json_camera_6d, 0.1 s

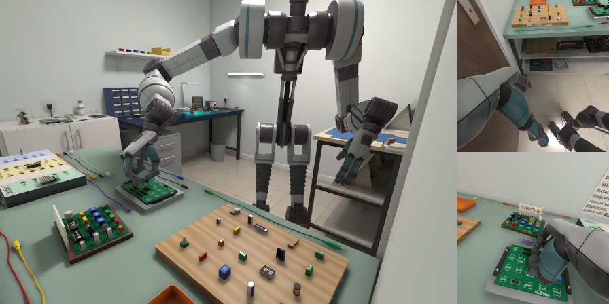R -267 97 737, 22 97 4, -73 19 -65, 0, tips 24 46 134, 28 68 136, 9 56 78. L 441 63 900, -24 70 67, 34 -59 74, 119, tips 21 14 152, 30 -130 154, 6 -130 154. Base. Camera 376, 2 -95 -31
{"right": {"position": [-0.267, 0.097, 0.737], "rotation": [0.645, -0.114, -0.756, -0.732, 0.192, -0.653], "gripper": 0.000, "thumb": [0.024, 0.046, 0.134], "index": [0.028, 0.068, 0.136], "middle": [0.009, 0.056, 0.078]}, "left": {"position": [0.441, 0.063, 0.900], "rotation": [-0.909, -0.405, 0.093, 0.337, -0.586, 0.737], "gripper": 0.119, "thumb": [0.021, 0.014, 0.152], "index": [0.030, -0.130, 0.154], "middle": [0.006, -0.130, 0.154]}, "base": [0.000, 0.000, 0.000]}

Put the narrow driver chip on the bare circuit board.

{"right": {"position": [-0.273, 0.101, 0.743], "rotation": [0.639, -0.101, -0.763, -0.740, 0.192, -0.645], "gripper": 0.000, "thumb": [0.026, 0.057, 0.128], "index": [0.029, 0.059, 0.130], "middle": [0.009, 0.056, 0.078]}, "left": {"position": [0.441, 0.063, 0.901], "rotation": [-0.910, -0.404, 0.094, 0.337, -0.587, 0.736], "gripper": 0.119, "thumb": [0.021, 0.013, 0.152], "index": [0.030, -0.130, 0.154], "middle": [0.006, -0.130, 0.154]}, "base": [0.000, 0.000, 0.000]}
